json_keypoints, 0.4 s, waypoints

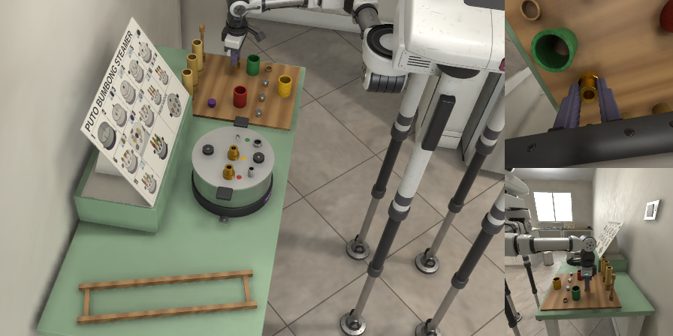R 676 -275 70, 1 0 -100, 11 99 0, 22. Base. Camera 437 1314 1481, 6 -63 -77, -99 -16 5
{"arm": {"points": [675.3, -275.5, 190.5, 673.6, -296.4, 70.5, 678.3, -254.5, 70.5]}, "base": [0.0, 0.0, 0.000]}

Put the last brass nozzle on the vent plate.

{"arm": {"points": [647.9, -128.9, 256.9, 651.8, -138.2, 136.9, 645.3, -119.2, 136.9]}, "base": [0.0, 0.2, 0.000]}
